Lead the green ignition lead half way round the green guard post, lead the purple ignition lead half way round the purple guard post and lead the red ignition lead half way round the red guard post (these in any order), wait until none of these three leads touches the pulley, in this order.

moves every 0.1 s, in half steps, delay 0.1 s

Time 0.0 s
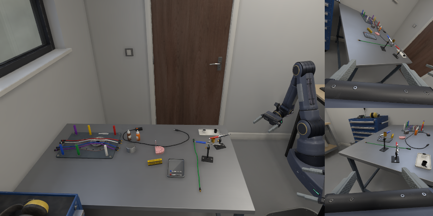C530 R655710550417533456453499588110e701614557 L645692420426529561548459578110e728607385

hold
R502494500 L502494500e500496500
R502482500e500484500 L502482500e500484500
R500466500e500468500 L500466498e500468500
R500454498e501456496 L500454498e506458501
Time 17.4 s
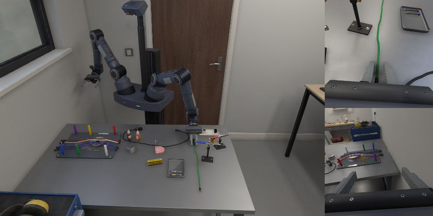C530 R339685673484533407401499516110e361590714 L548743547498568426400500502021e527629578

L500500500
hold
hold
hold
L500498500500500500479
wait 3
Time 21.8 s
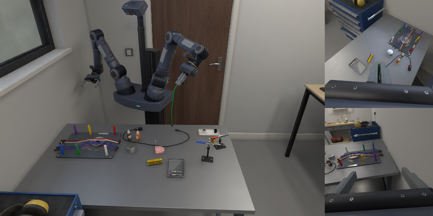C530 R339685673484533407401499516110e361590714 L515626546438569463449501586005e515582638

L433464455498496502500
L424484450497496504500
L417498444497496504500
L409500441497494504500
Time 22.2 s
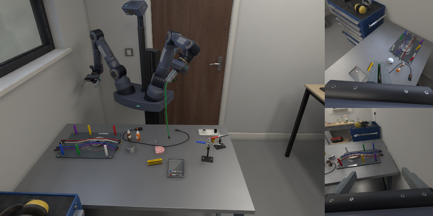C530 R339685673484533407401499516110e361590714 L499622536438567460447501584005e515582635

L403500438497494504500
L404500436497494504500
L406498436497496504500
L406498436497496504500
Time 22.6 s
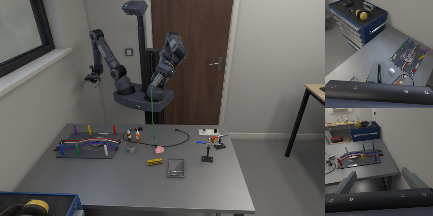C530 R339685673484533407401499516110e361590714 L479622523438565457444500583005e512583626

L404498436497494504500
L405498438495494503500
L407498439495494503500
L407498439497494504500
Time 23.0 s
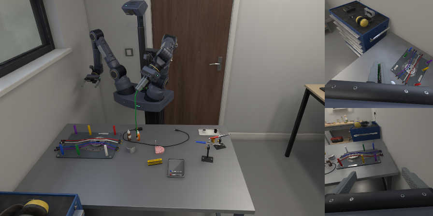C530 R339685673484533407401499516110e361590714 L459622509438563454441501580005e505585614

L415498442497494504500
L420498447497496504500e444518449
L431500455497496504500e447520456
L438506460e456522460
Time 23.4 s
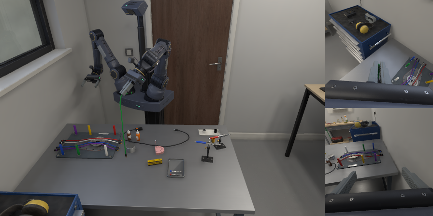C530 R339685673484533407401499516110e361590714 L444622499438562452438500579005e497588605

L447528464498496502500
L457550470
L465564478498498502500
L475564483498498502500
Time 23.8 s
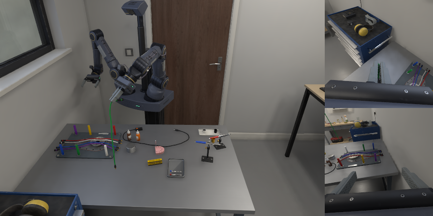C530 R339685673484533407401499516110e361590714 L432631491439561449437500577005e489594596

L484566489
L491560494
L496538497
hold
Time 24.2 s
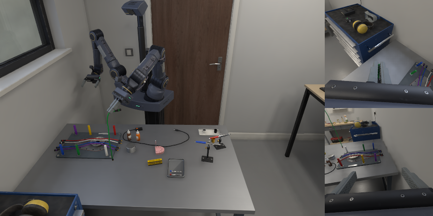C530 R339685673484533407401499516110e361590714 L429642489439560449436500577004e488596593

hold
hold
L502498502
hold
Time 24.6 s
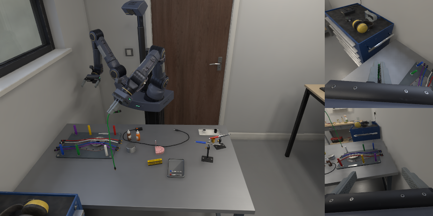C530 R339685673484533407401499516110e361590714 L429643489439560449436500577004e488596593

L504498503
hold
hold
hold
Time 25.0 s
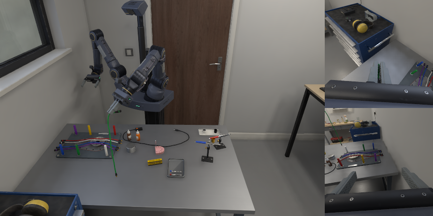C530 R339685673484533407401499516110e361590714 L429643489439560449436500577004e488596593

hold
hold
hold
L464522518500508502500
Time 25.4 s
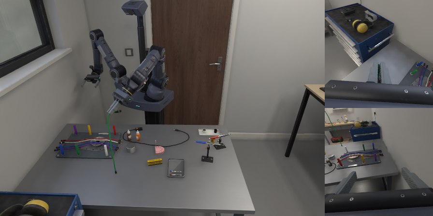C530 R339685673484533407401499516110e361590714 L429643489439560449436500577004e488596593

L425548533500514502500
L405564542500518502500
L405562542500518502500
L411562541500518502500
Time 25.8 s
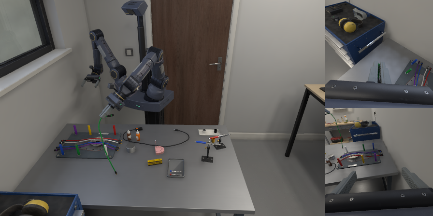C530 R339685673484533407401499516110e361590714 L414653495433559455444500583004e485598591

L413568541500518500500
L420574538500516500500
L422580537500514502500
L427582534498512502500
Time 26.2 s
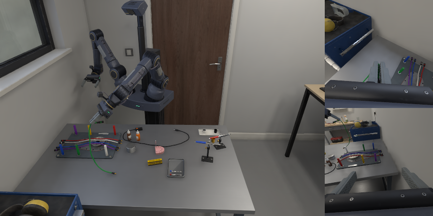C530 R339685673484533407401499516110e361590714 L394670504428559464456500590004e477605584

L427582534500512502500
L427584536500512502500
L429582534500512502500
L427584536500512500500
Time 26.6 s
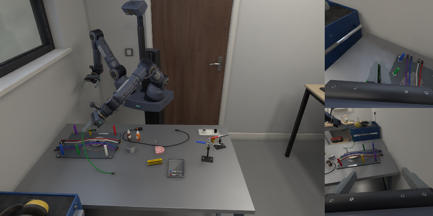C530 R339685673484533407401499516110e361590714 L380686509425558470462500593004e472613579

L427582534500512500500
L427578536498512502500
L424572537498512502500
L420564538500514502500
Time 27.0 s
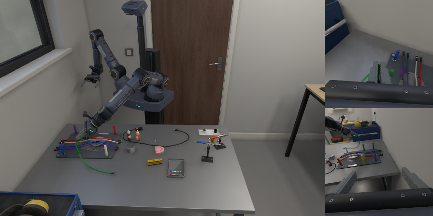C530 R339685673484533407401499516110e361590714 L364703516422558476471500596004e463627574

L422554541500514502500
L430548550500514502500
L444542565500514500500
L483526574500514500500
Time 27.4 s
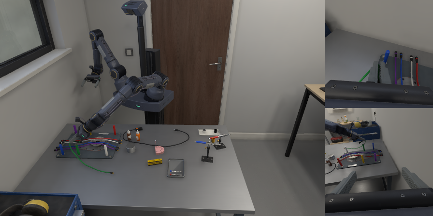C530 R339685673484533407401499516110e361590714 L346716528420558486482500598004e449642575

L525514576500514498500
L562506550501516496500
L582506517501518496500
L588504483501520496500
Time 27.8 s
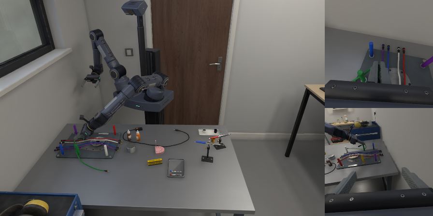C530 R339685673484533407401499516110e361590714 L356718538420559494493501600004e459638571

L586502461501520496500
L582502450501518494500e537510484
L581506447501516494500e535516486
L577506445501514496500
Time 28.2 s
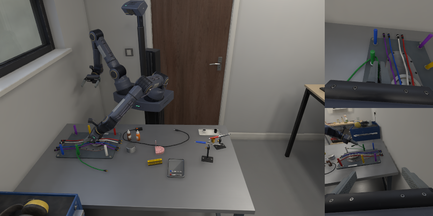C530 R339685673484533407401499516110e361590714 L373720529422562505506500600004e469639568

L578508441498514498500
L573518444499514496500
L568530447499512496500
L549546462500508498500
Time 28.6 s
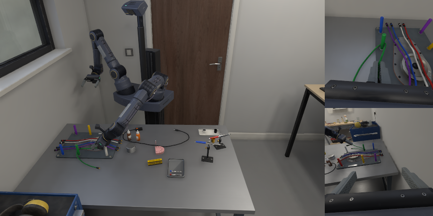C530 R339685673484533407401499516110e361590714 L386722519424564512515500599004e472644566

L536560472
L524566482
L521564487
L520548489
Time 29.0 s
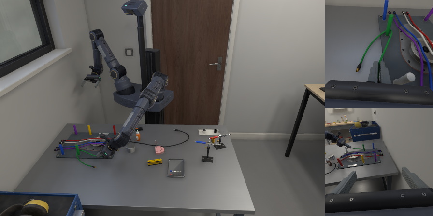C530 R339685673484533407401499516110e361590714 L394737513425564514518500598004e472660564

L520526489
L522514490
L522512492
L515506495
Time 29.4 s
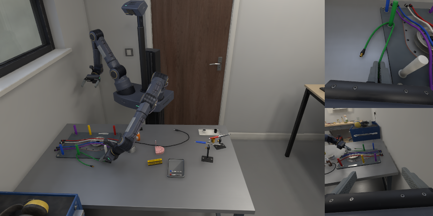C530 R339685673484533407401499516110e361590714 L397741511424564513518500598004e473665564

hold
hold
hold
hold
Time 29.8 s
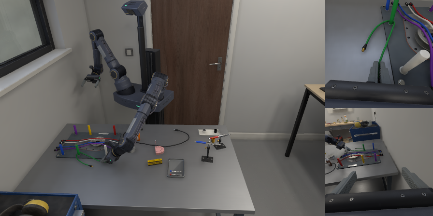C530 R339685673484533407401499516110e361590714 L398742510424564514518500598004e473666563

L502498502500500500516
hold
hold
hold
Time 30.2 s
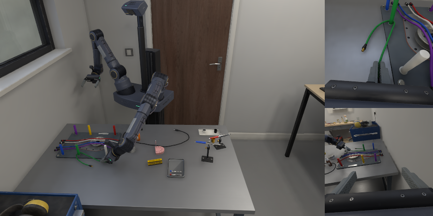C530 R339685673484533407401499516110e361590714 L398742510425564514518500598004e473666563

hold
hold
hold
hold
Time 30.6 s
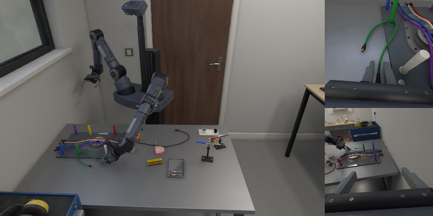C530 R339685673484533407401499516110e361590714 L398742510425564514518500598020e473666563

L502462500
L502426500500500500513
L502400500
L501394504500500500525
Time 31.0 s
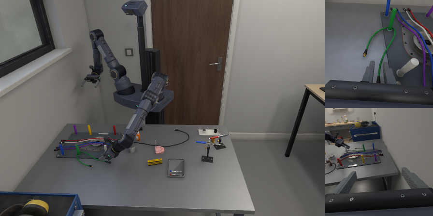C530 R339685673484533407401499516110e361590714 L398733510425564513517500598020e475660563

L504388511
L510394524500502500509
L522414549498506498500
L533440575499512494500
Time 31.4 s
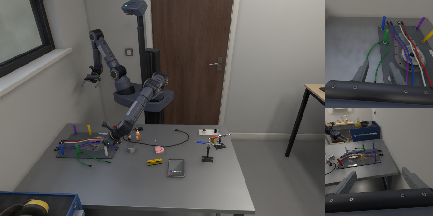C530 R339685673484533407401499516110e361590714 L400709515425565514519501598048e481635567

L542472595500516490500
L544502597498516489500
L540534584497514491500
L531558565499510496500
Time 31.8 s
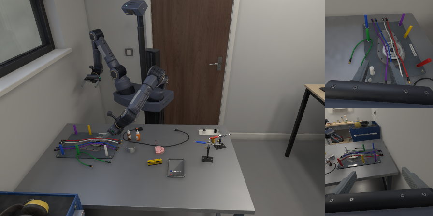C530 R339685673484533407401499516110e361590714 L408708533431570520528501596048e488621572

L519578540500506498500
L509586518
L503588507
L502582502
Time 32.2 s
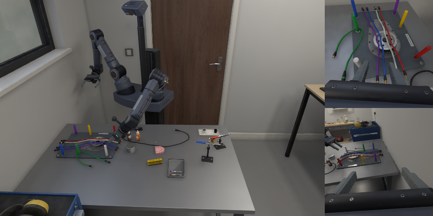C530 R339685673484533407401499516110e361590714 L411723539432570522531500595048e489627569

L502550502
L502518502
L502500500
hold
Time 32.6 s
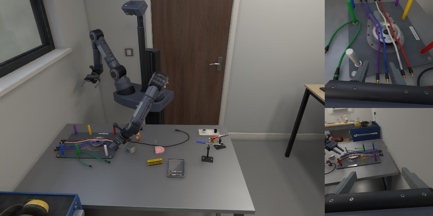C530 R339685673484533407401499516110e361590714 L411732539432570522531500595048e488635566

hold
hold
L493504503500498500471
L485512503500494498500
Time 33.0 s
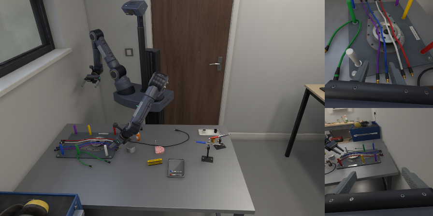C530 R339685673484533407401499516110e361590714 L411732539432571521531500595048e488635566

L481516505500492498500
L485516505500492500500
L491518504
L498522502
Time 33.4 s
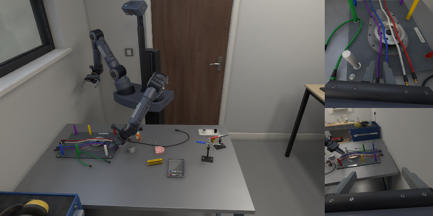C530 R339685673484533407401499516110e361590714 L407736540432571518526500597019e486638565

L500522500
L502520500
L502512500
L502504502
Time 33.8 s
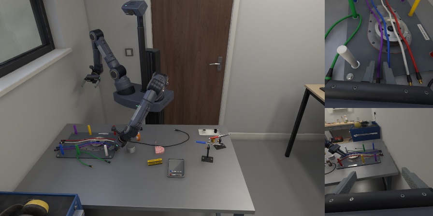C530 R339685673484533407401499516110e361590714 L407741539432571518526500597019e486641565

hold
L502498500500500500481
hold
hold
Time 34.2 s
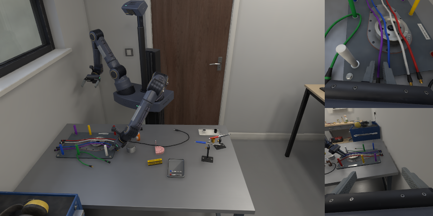C530 R339685673484533407401499516110e361590714 L407741539432571518526500597019e485641565

hold
hold
hold
hold
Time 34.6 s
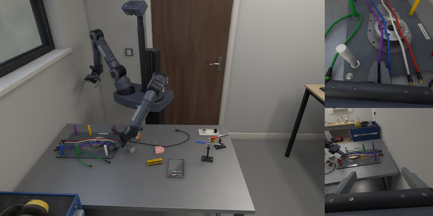C530 R339685673484533407401499516110e361590714 L407741539432571518526500597005e485641565

hold
L502460502
L500420502
L491398503
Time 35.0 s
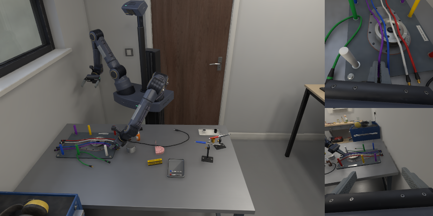C530 R339685673484533407401499516110e361590714 L407733539432571518525500597005e486635566

L481402503502498500500e500438524
L464408500502494502500
L449408501501492506500
L439410501501492506500
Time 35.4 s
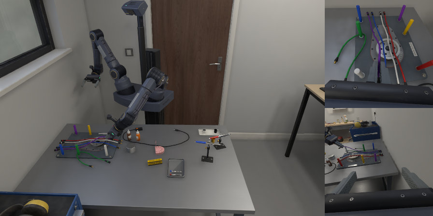C530 R339685673484533407401499516110e361590714 L400713539430570516522500598005e485623572

L435410501499490506500
L435412501499490506500
L433412500501490506500
L435414499501490506500
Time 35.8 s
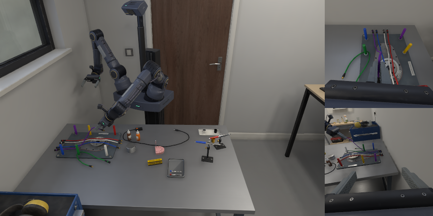C530 R339685673484533407401499516110e361590714 L387697539427567512516500599005e480616576

L435412499501490506500
L435412501499490506500
L435412501499490506500
L437408501501490506500
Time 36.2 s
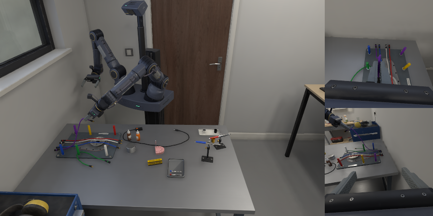C530 R339685673484533407401499516110e361590714 L371677539423564506508501600005e471609583

L441406500501490506500
L449404499499490506500
L462402499499490504500
L481398503
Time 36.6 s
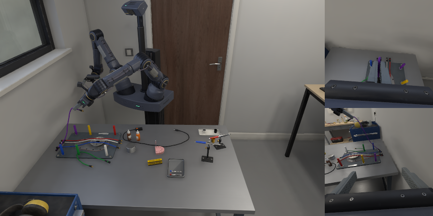C530 R339685673484533407401499516110e361590714 L361660538421561501502500600005e465606587

L503402509500500502500
L518402513500506502500
L525404521500508500500
L532406528500510498500
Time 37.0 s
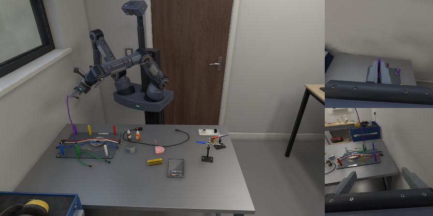C530 R339685673484533407401499516110e361590714 L361640540421561502503500600005e465601593

L538408535498512498500
L547430543498516498500
L554456550500520498500
L563480558501522496500
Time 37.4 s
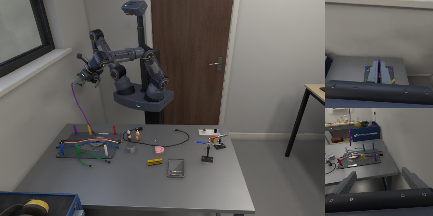C530 R339685673484533407401499516110e361590714 L371623550423562511514501599005e472594598

L570494561499524496500
L579498571499526496500
L586500578499528496500
L587500579499530496500
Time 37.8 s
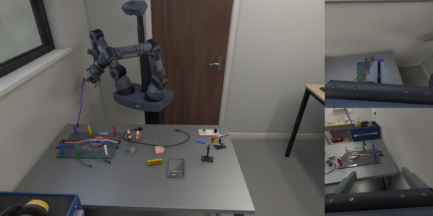C530 R339685673484533407401499516110e361590714 L386622564427565523532501595005e485588605

L586500578499530496500
L582502574499528494500
L575500568499526494500
L568500561499524496500
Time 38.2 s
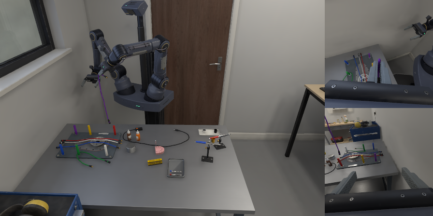C530 R339685673484533407401499516110e361590714 L402622579435567536549501587005e496585613

L561504554500520498500
L553526546500518498500
L544548538501516496500
L535562531499512496500
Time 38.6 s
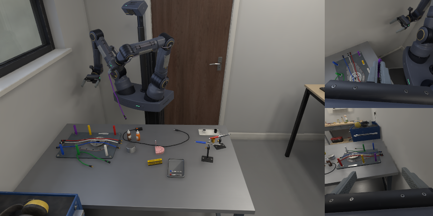C530 R339685673484533407401499516110e361590714 L413628589442568544561500580005e503583618

L528566523498508498500
L522566516500506500500
L514560511500504500500
L507538505
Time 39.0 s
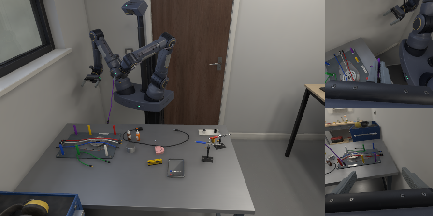C530 R339685673484533407401499516110e361590714 L417641592444569546564500577005e504583619

hold
hold
hold
hold
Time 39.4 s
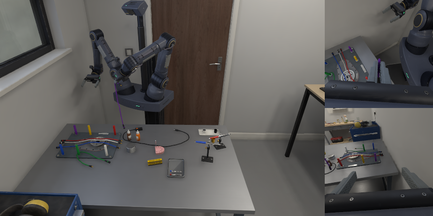C530 R339685673484533407401499516110e361590714 L418643593445569546564500577005e504583619

hold
L461522503502492500500
L418546506502482502500
L395560508503476505500
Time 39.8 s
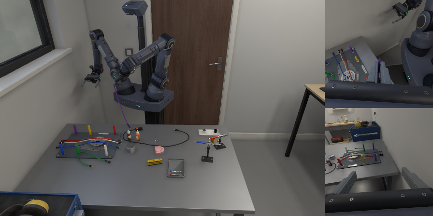C530 R339685673484533407401499516110e361590714 L412646593443569545562500579005e503584618

L400556504503476505500
L402560505501476504500
L404564505501476504500
L408568506501478506500
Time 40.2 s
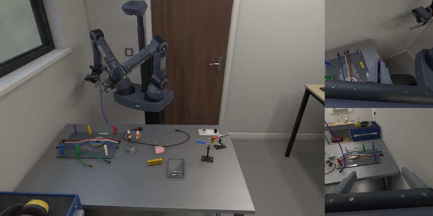C530 R339685673484533407401499516110e361590714 L391659594435567536548500588005e492586609

L410572504501480504500
L416576501499482504500
L418576502499484504500
L420578502501484504500
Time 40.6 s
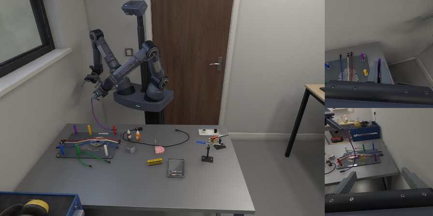C530 R339685673484533407401499516110e361590714 L370676594428565527535500594005e473594598

L418580504501482504500
L420578504499482504500
L420578504499482504500
L418578502501484506500
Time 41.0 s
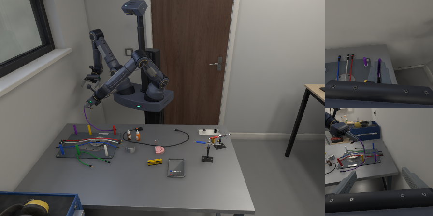C530 R339685673484533407401499516110e361590714 L352693595425563518523500597005e458607590

L419576498501484506500
L419570489501482504500
L416562483499482504500
L415554477499482504500
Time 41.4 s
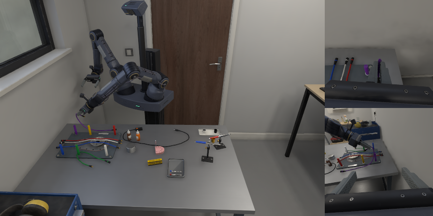C530 R339685673484533407401499516110e361590714 L335709593421561510512500599005e443625586

L419546465499480504500
L443536443499480504500
L473528426500482502500
L516518422500484500500
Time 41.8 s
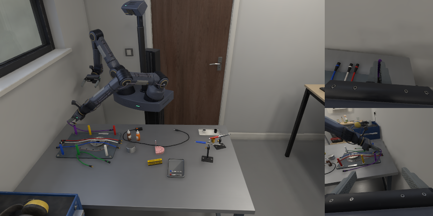C530 R338685673484533407401499516110e361590714 L322717584420560500500500600005e433634590

L550508434501484496500
L577504469501482494500
L586502509501480494500e573492446
L585498538499480494500e570498452
